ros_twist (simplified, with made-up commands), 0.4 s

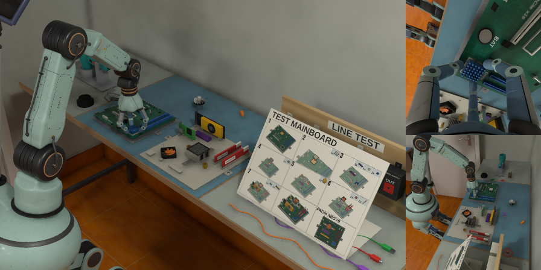R 396 95 29, 1 0 -100, 100 1 1, 44, tips 0 -28 147, 26 15 147, -28 15 147. Base. Camera -658 -1385 1148, 58 61 -54, 72 -69 0

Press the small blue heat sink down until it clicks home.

twist: {linear: {x: -0.002, y: -0.002, z: 0.020}, angular: {x: 0.00, y: 0.00, z: 0.00}}
gripper: {position: 0.046}
thumb: {thumb_x: 0.000, thumb_y: -0.004, thumb_z: 0.000}
index: {index_x: 0.000, index_y: 0.000, index_z: 0.000}
middle: {middle_x: 0.002, middle_y: -0.002, middle_z: -0.003}
cmd_vel: {linear: {x: 0.000, y: 0.000}, angular: {z: 0.000}}
